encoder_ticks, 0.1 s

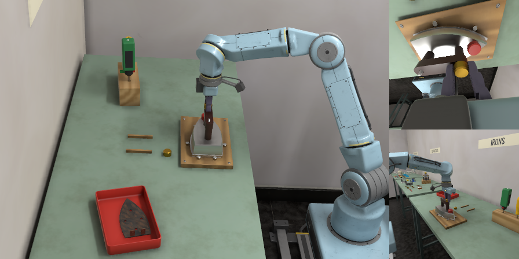R joints 56 29 46 85 -48 90 -37, 524 -224 137, 0 0 -100, 5 -100 0, 24. Torso joints 373. Base. Camera 665 1418 1165, -5 -83 -56, -100 2 6
2682,2376,2572,3014,1507,3068,1625,24,373,0,0,2048

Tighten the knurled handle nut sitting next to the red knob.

2638,2371,2510,3000,1530,3069,1906,0,374,0,0,2048
